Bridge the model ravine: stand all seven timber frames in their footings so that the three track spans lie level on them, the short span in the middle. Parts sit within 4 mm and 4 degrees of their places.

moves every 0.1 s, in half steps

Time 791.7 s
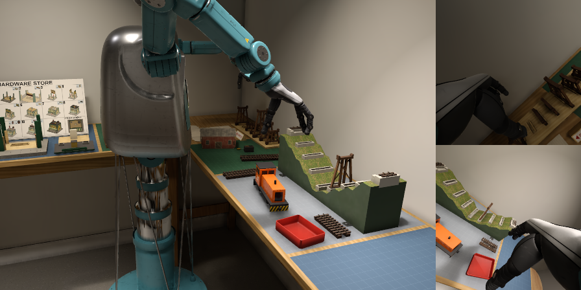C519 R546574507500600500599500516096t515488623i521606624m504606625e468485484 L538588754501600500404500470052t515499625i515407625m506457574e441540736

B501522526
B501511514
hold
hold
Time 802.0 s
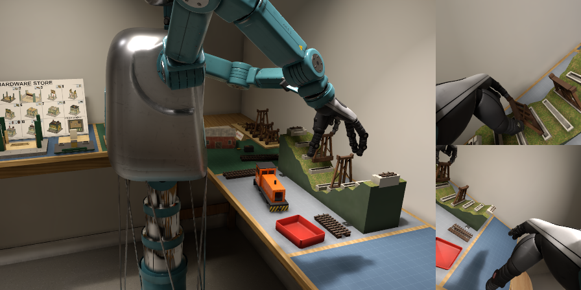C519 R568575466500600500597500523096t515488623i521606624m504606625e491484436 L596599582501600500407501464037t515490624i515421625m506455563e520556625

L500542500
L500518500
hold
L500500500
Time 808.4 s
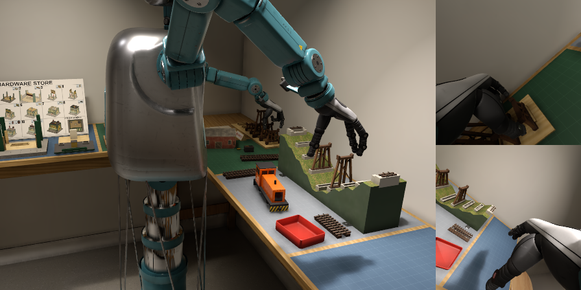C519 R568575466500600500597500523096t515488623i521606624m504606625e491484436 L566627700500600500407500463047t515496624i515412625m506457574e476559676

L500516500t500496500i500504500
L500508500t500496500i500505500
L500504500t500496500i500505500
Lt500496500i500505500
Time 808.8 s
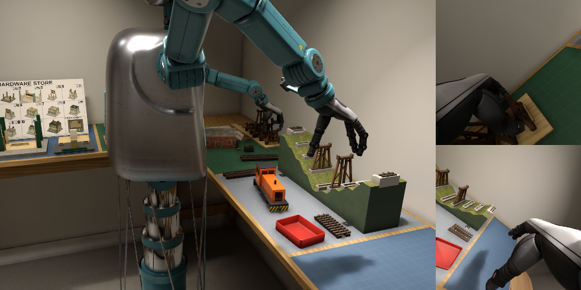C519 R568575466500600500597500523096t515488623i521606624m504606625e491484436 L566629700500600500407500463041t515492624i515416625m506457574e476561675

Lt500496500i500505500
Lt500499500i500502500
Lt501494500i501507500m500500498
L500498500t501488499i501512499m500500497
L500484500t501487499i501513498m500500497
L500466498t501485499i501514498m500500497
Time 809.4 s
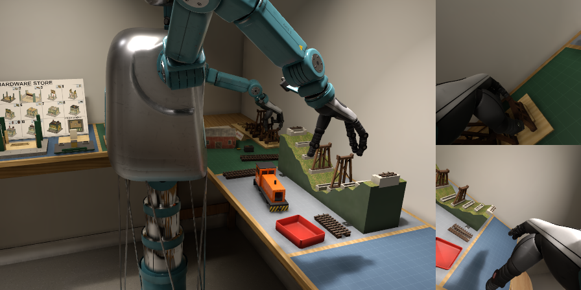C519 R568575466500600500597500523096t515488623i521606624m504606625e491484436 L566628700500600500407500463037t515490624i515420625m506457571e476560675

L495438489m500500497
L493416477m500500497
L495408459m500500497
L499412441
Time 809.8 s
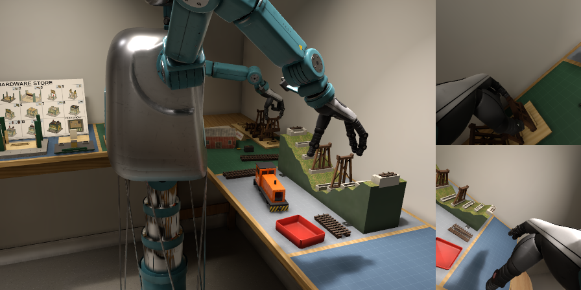C519 R568574466500600500597500523096t515488623i521606624m504606625e491484436 L565610693501600500407501463037t515490624i515420625m506456567e471554679

L504420430m500500497
L511428423e508478503
L514436415m500500497e520482498
L517442409500502500500
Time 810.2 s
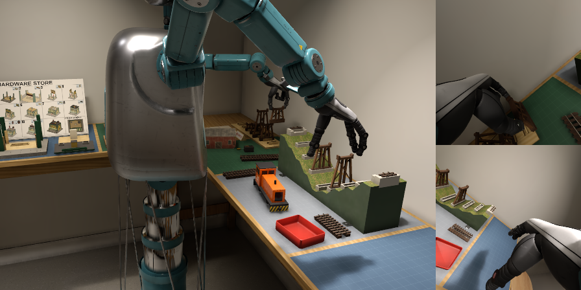C519 R568575466500600500597500523096t515488623i521606624m504606625e491484436 L568596676501600500407501463037t515490624i515420625m506456564e472549680

L519450406t500485499m500499498
L524456404
L524462402
L526466400
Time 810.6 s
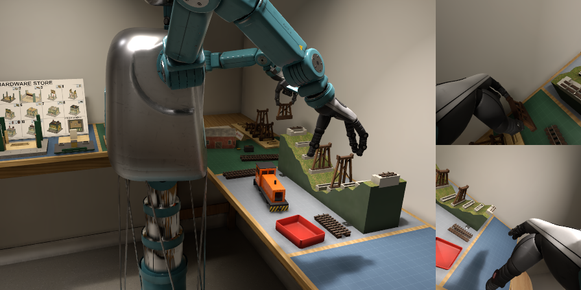C519 R568575466500600500597500523096t515488623i521606624m504606625e491484436 L572586656501600500407501464037t515490625i515420625m506455562e481550677

L526470400
L528478399e565496462
L529484397
L531490397
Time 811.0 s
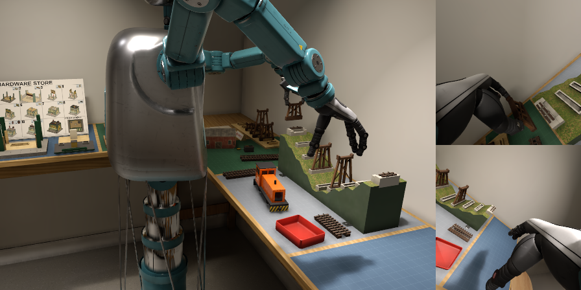C519 R568574466500600500597500523096t515488623i521606624m504606625e491484436 L578582634501600500407501464037t514490625i515420625m506455562e495549669

L531498397
L531506397
L530516399
L530526403500502500500e551508432
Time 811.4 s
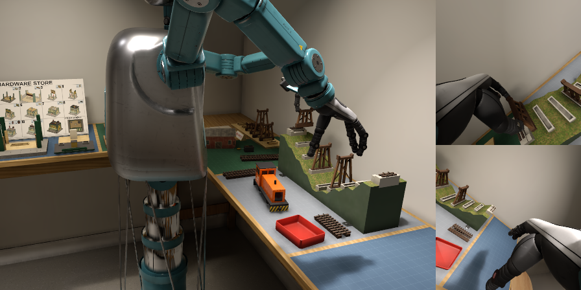C519 R568575466500600500597500523096t515488623i521606624m504606625e491484436 L584583615500600500407500464037t514490625i515420625m506455562e508551655

L529544409e540512434
L526558419
L517568440
L511568461
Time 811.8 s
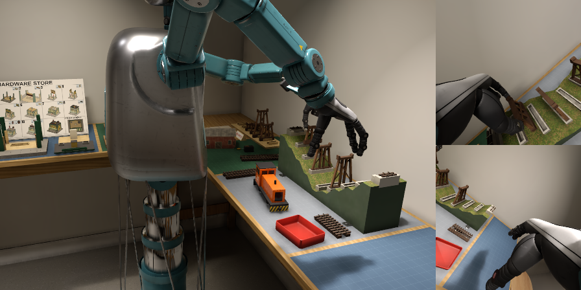C519 R568575466500600500597500523096t515488623i521606624m504606625e491484436 L590596597500600501406500465037t514490625i515420625m506455562e515555642

L506556483
L503536494
L500516500
hold
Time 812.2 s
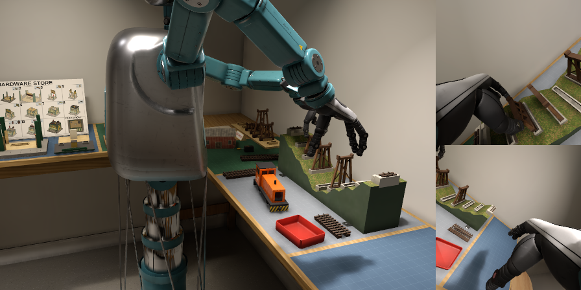C519 R568575466500600500597500523096t515488623i521606624m504606625e491484436 L590603596500600500406500465037t514490625i515420625m506455562e514560639

hold
L500500502
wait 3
L500502500
L500504498
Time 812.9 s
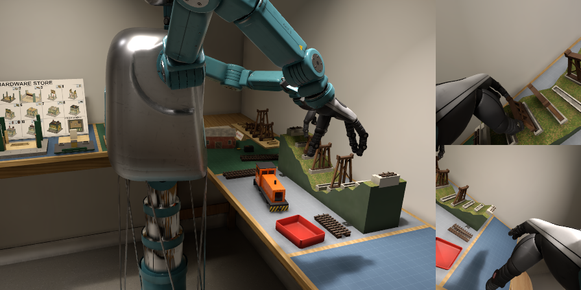C519 R568575466500600500597500523096t515488623i521606624m504606625e491484436 L590603596500600500406500465037t514490625i515420625m506455562e514560639

L502508498
L502510500
L500510500
L500508500
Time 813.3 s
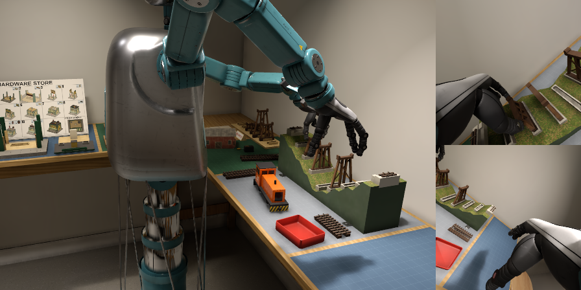C519 R568575466500600500597500523096t515488623i521606624m504606625e491484436 L590605596500600500406500465037t514490625i515420625m506455562e514561639

L500506500
L500508500
L500510500
L500512500
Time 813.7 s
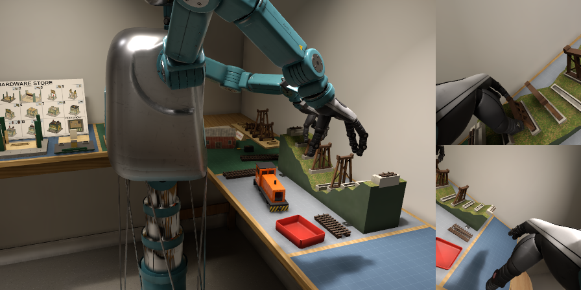C519 R568575466500600500597500523096t515488623i521606624m504606625e491484436 L590607596500600500406500465037t514490625i515420625m506455562e514561638

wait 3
L500502500t501492500i501508500
Lt500499500i500501500
Lt500501500i500499500
Lt500502500i500499500
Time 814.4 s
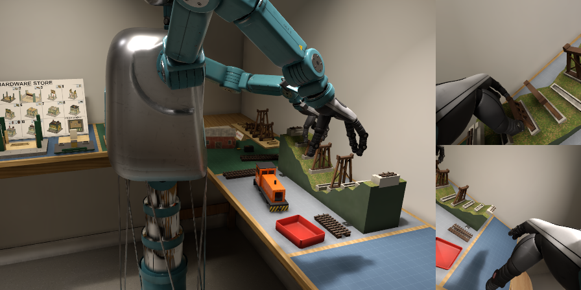C519 R568575466500600500597500523096t515488623i521606624m504606625e491484436 L590608596500600500406500465040t514491625i515418625m506455562e514562638

L500498500t500502500i500498500
L500494500t500503500i500498500
L500482500t500507500i500491500m500501504
L498472504t500507500i500490500m500501506
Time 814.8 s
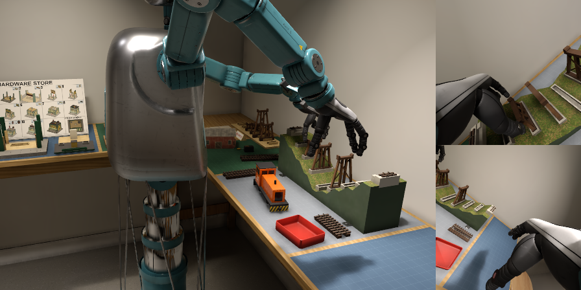C519 R568575466500600500597500523096t515488623i521606624m504606625e491484436 L590606596500600500406501465047t514496625i515412626m506456565e514561638

L489464521t501504500m500500506
L483462542500498500500m500500506e487480543
L477462570m500500506e474478563
L475466594e463480574
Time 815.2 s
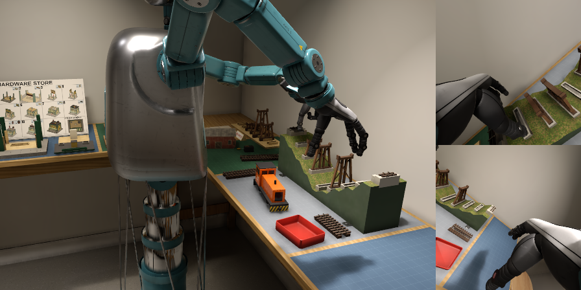C519 R568575466500600500597500523096t515488623i521606624m504606625e491484436 L587599604501600500407501464052t515499625i515407626m506457572e511558647

L475474608e452484577
L479480610e447484572
L479486610
L479490610
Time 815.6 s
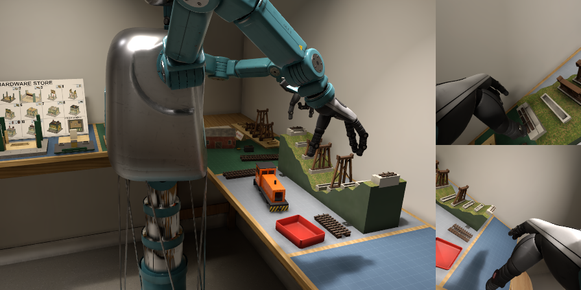C519 R568575466500600500597500523096t515488623i521606624m504606625e491484436 L582594630501600500407501464052t515499625i515407626m506456574e500554662

L479496610
L478498612
L478502612
L478502612e445482538
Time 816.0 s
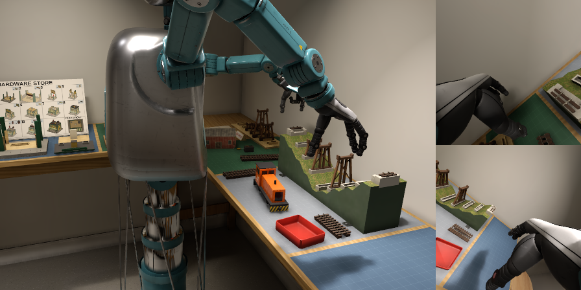C519 R568575466500600500597500523096t515488623i521606624m504606625e491484436 L578593651501600500407501464052t515499625i515407626m506456574e488552672

L477506610e448482534
L475506610e450484528
L473510609
L472510611
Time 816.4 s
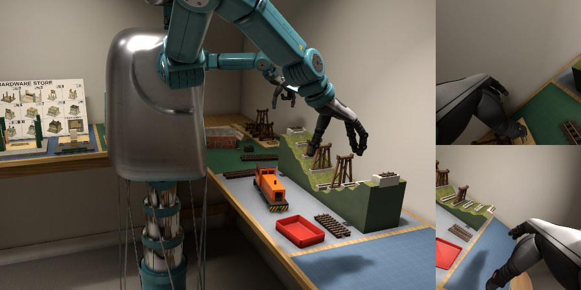C519 R568574466500600500597500523096t515488623i521606624m504606625e491484436 L572595674500600500407500464052t515499625i515407626m506456574e477549679

L471514609
L469514609
L469516607
L467518607
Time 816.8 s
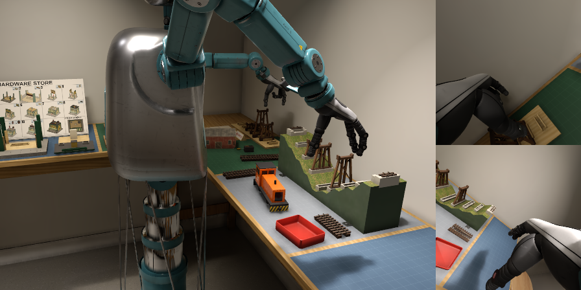C519 R568575466500600500597500523096t515488623i521606624m504606625e491484436 L566598698500600500407500464052t515499625i515407626m506456574e471548681

L465522605
L463522604
L466524595
L470526581
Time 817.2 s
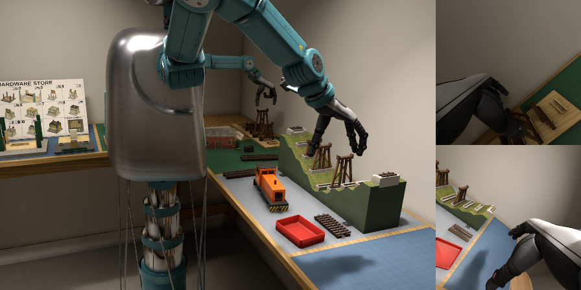C519 R568574466500600500597500523096t515488623i521606624m504606625e491484436 L558603721500600500407500464052t515499625i515407626m506456574e471549681

L481522556
L490516535502498500500
L496508516
L497504506
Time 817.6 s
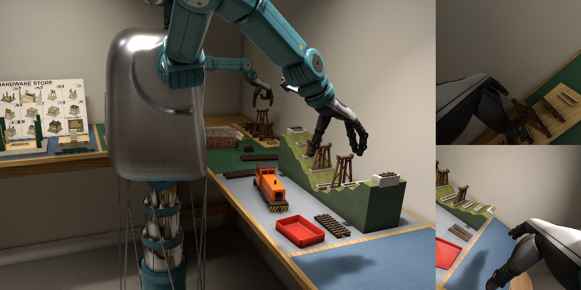C519 R568575466500600500597500523096t515488623i521606624m504606625e491484436 L555606728501600500407501463052t515499625i515407626m506456574e474550679

hold
hold
hold
L502508500t500496500i500504500
L502518500
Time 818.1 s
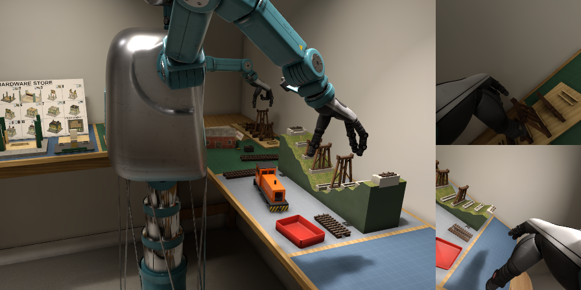C519 R568575466500600500597500523096t515488623i521606624m504606625e491484436 L556607728500600500407501463049t515497625i515409626m506456574e474551679

L502524498i500504500
L500522500t500496500i500504500
L500516500i500504500
L500510500t500497500i500504500
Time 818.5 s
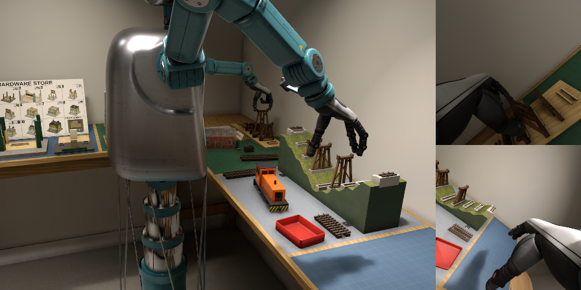C519 R568575466500600500597500523096t515488623i521606624m504606625e491484436 L556611728500600500407501463043t515493625i515414626m506456574e476552678

Lt500497500i500504500
Lt500497500i500505500
Lt500497500i500505500
Lt500497500i500500499
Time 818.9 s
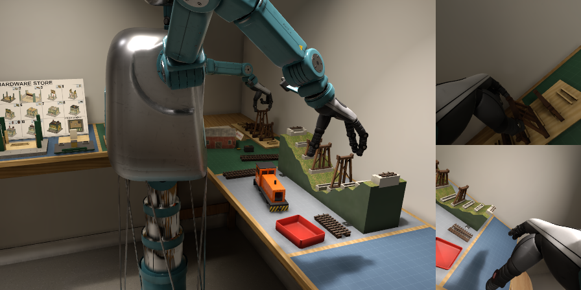C519 R568575466500600500597500523096t515488623i521606624m504606625e491484436 L556612728500600501407501463039t515491625i515418626m506456574e476553678

Li500504500
L500498500t500492500i501509500m500500497
L500482500t500488499i501514499
L500462500t501488499m500500497
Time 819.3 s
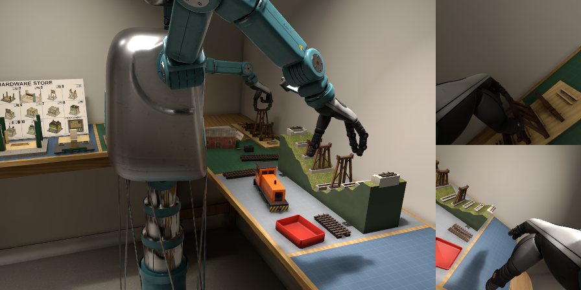C519 R568575466500600500597500523096t515488623i521606624m504606625e491484436 L556609728500600501407501463037t515490625i515420625m506456571e475552678

L503432494t501486498i501513498m500500497e482468514
L506408485t501486499m500500497e478456517
L511400463m500500497
L515406441m500500497
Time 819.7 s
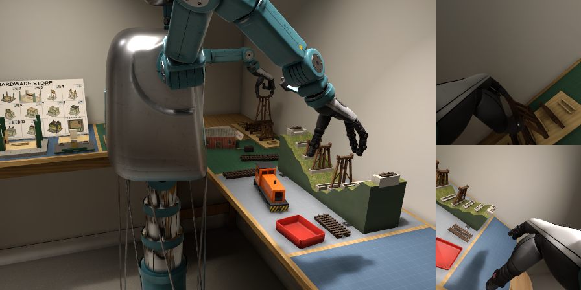C519 R568575466500600500597500523096t515488623i521606624m504606625e491484436 L557591722501600501407501463037t515490624i515420625m506456568e471545682

L521420424
L524430414m500500497
L525440408498502500500
L528446403
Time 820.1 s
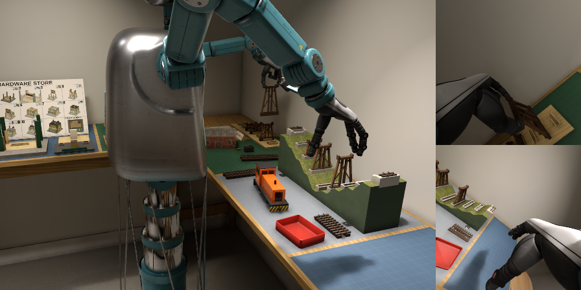C519 R568575466500600500597500523096t515488623i521606624m504606625e491484436 L562576704501600501407501464037t515490624i515420625m506456564e469540683

L528452399m500499498
L530454399
L531460397
L531462397e540488487
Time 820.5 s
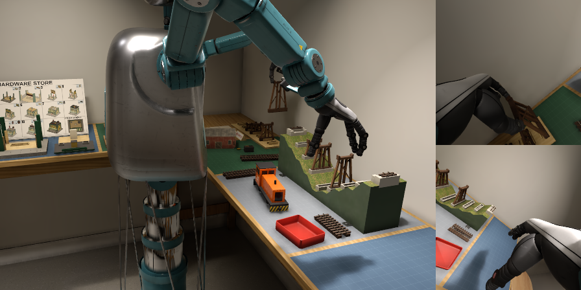C519 R568575466500600500597500523096t515488623i521606624m504606625e491484436 L568568685501600500407501464037t515490624i515420625m506455563e475539681

L529466395
L529468395
L531474393
L531474393
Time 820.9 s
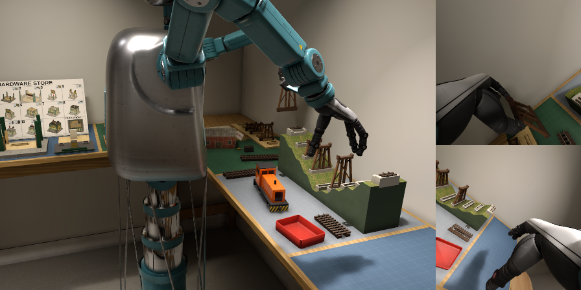C519 R568574466500600500597500523096t515488623i521606624m504606625e491484436 L574561663501600500407501464037t515490624i515420625m506455563e486537677

L531478391
L529480393e564484457
L529484391
L531484391
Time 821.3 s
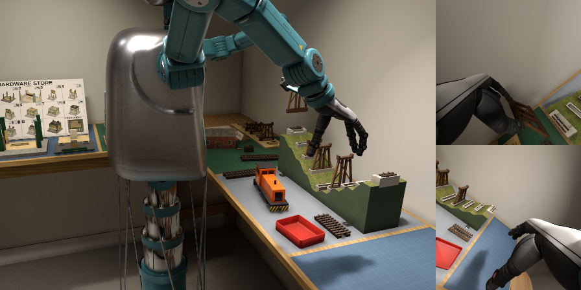C519 R568574466500600500597500523096t515488623i521606624m504606625e491484436 L581557637501600500407501464037t515490624i515420625m506455563e499535668

L531490391
L531494391500502500500
L531498391
L531500391e554486422
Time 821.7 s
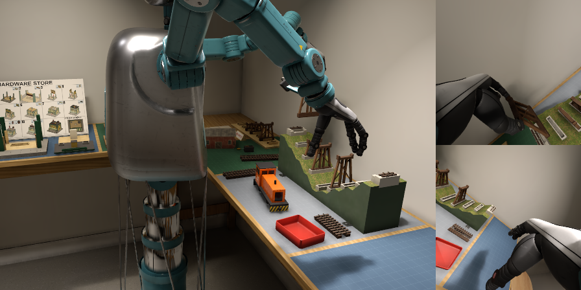C519 R568575466500600500597500523096t515488623i521606624m504606625e491484436 L588556614500600500406500465037t515490624i515420625m506455563e512533653

L529508391e550486417
L529514391e542492416
L529524393
L531532397
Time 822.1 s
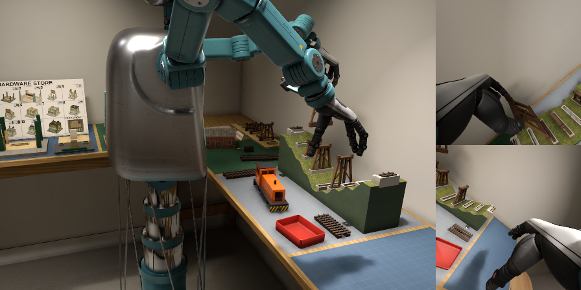C519 R568574466500600500597500523096t515488623i521606624m504606625e491484436 L594558593500600500406500465037t515490624i515420625m506455563e521531635

L528550403
L525562410
L521578424e510520433
L517592440e504512450
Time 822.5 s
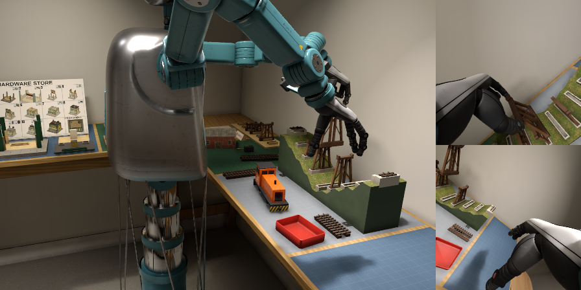C519 R568575466500600500597500523096t515488623i521606624m504606625e491484436 L600574573500600501406500465037t515490624i515420625m506455563e525535618

L511602461e502520466
L507606477e499538474
L503602488e496548481
L501590494e496546485
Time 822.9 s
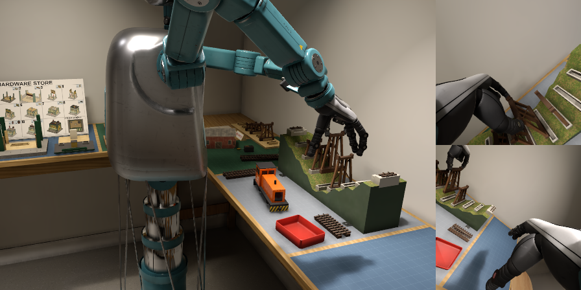C519 R568575466500600500597500523096t515488623i521606624m504606625e491484436 L601595568500600500406500465037t515490624i515420625m506455563e525542611

L500566498
L500542500
L500520502
L500506500
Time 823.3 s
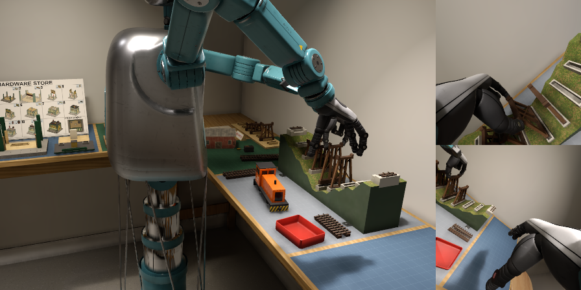C519 R568575466500600500597500523096t515488623i521606624m504606625e491484436 L601603568501600500406501465037t515490624i515420625m506455563e524547610

L500500500
hold
hold
L498500500
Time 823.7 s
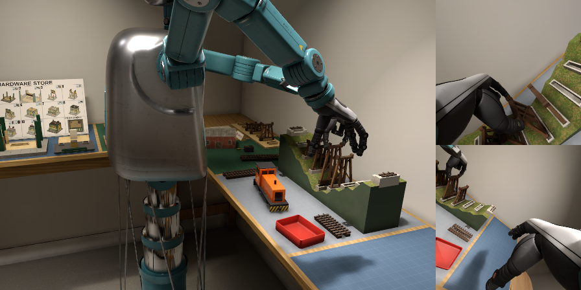C519 R568575466500600500597500523096t515488623i521606624m504606625e491484436 L601603568501600500406501465037t515490624i515420625m506455563e524548610

L496504498
L496508498
L498510498
L500510500
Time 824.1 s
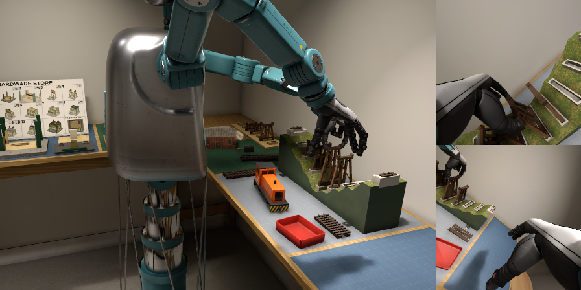C519 R568575466500600500597500523096t515488623i521606624m504606625e491484436 L600605567501600500406501465037t515490624i515420625m506455563e524548610

L500508500
L500506500
L500508500
L500510500
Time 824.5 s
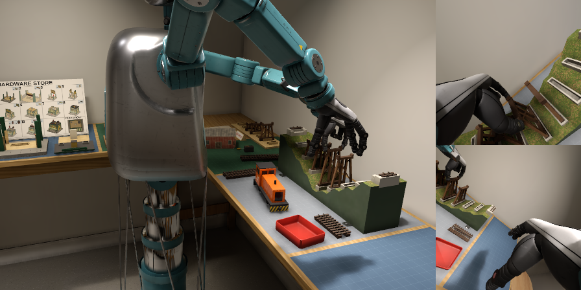C519 R568575466500600500597500523096t515488623i521606624m504606625e491484436 L600607567501600500406501465037t515490624i515420625m506455563e524549610

L500510500
L500508500
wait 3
Lt500493500i500507500
Lt500501500i500501500
L500502500i500499500
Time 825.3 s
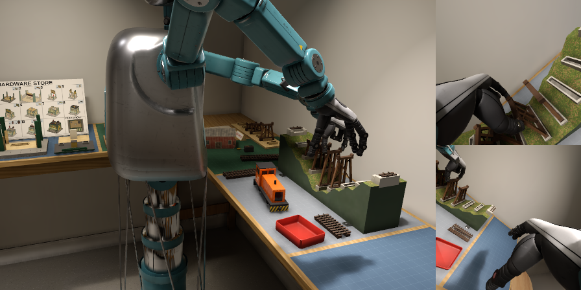C519 R568575466500600500597500523096t515488623i521606624m504606625e491484436 L600608567501600500406501465038t515491625i515419625m506455563e524550609

Lt500501500i500499500
L500498500t500502500i500498500
L500494500t500503500i500498500
L500480502t500508500i500491500m500501504
L503466506i500490500m500501506
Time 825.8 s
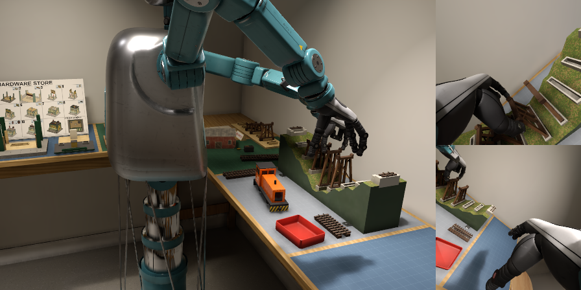C519 R568575466500600500597500523096t515488623i521606624m504606625e491484436 L600606568501600500406501465045t515495625i515414625m506456564e524549610

L513454526t500504500m500500506
L522452549m500500506
L525458580m500500506e501472555
L522464599
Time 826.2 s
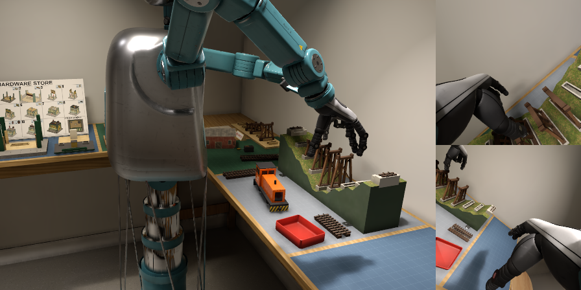C519 R568575466500600500597500523096t515488623i521606624m504606625e491484436 L604597577501600500406501465052t515499625i515407625m506456572e525544617

L515474609
L509482610
L503488611
L498492613e475494576
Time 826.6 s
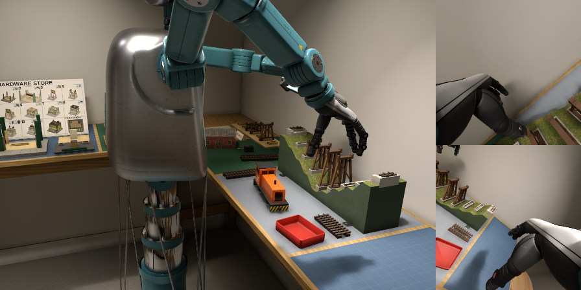C519 R568575466500600500597500523096t515488623i521606624m504606625e491484436 L606592601501600500406501465053t515499625i515407625m506456574e522543633

L494498612500498500500e471494573
L490502614e467498571
L484506613e464502568
L483508611e460502564
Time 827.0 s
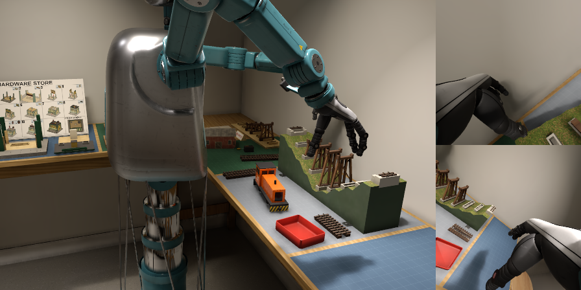C519 R568575466500600500597500523096t515488623i521606624m504606625e491484436 L604593625501600500407501464053t515499625i515407625m506456574e515542648

L477512608e456502561
L473516608
L469518607
L465520605
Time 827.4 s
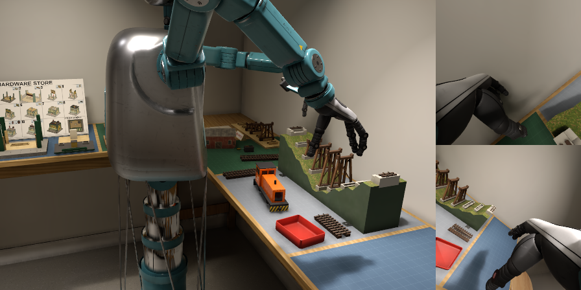C519 R568575466500600500597500523096t515488623i521606624m504606625e491484436 L599596648501600500407501464053t515499625i515407625m506456574e505543660

L461522604
L457524602
L455526601
L454528599e453504535
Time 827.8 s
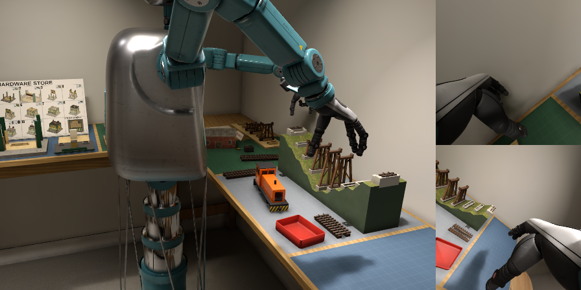C519 R568575466500600500597500523096t515488623i521606624m504606625e491484436 L590601669501600500407501464053t515499625i515407625m506456574e495546670

L452532597e454500531
L450532595
L446532594
L445534592
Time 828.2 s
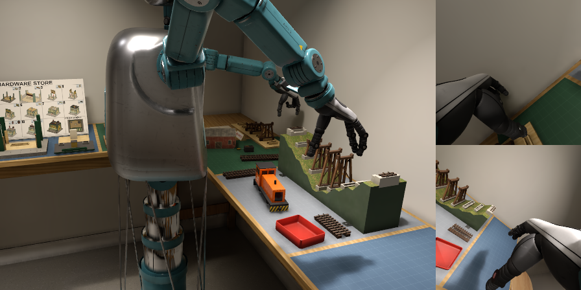C519 R568575466500600500597500523096t515488623i521606624m504606625e491484436 L579607690501600500407501464053t515499625i515407625m506456574e485546676

L443536590
L441538588
L444538578
L448536564
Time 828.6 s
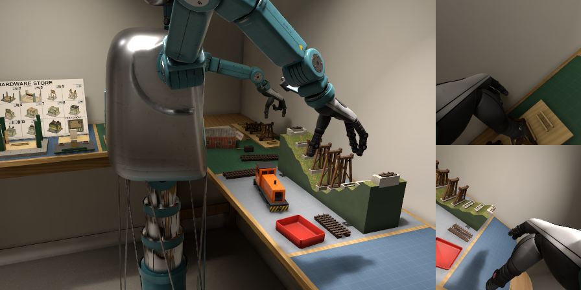C519 R568575466500600500597500523096t515488623i521606624m504606625e491484436 L567615708501600500407501464053t515499625i515407625m506456574e478549678

L461528540
L473520521
L487510506
L498504502
